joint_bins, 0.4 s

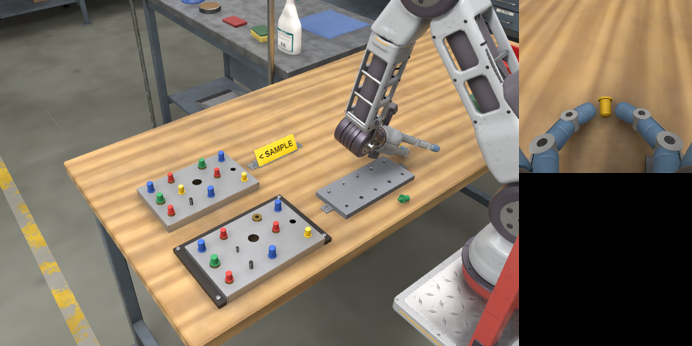R joints -10 32 136 97 -61 76, 703 -147 34, 15 -85 -50, -98 -18 1, 126, tips 18 -104 128, 18 103 128, -18 17 146, -18 -18 146. Torso joints 383. Camera 73 761 757, 64 -46 -62, -59 -80 -2

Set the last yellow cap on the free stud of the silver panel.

129 130 128 126 128 130 255 128 128 128 128 128 128 128 128 128 128 128 128 128
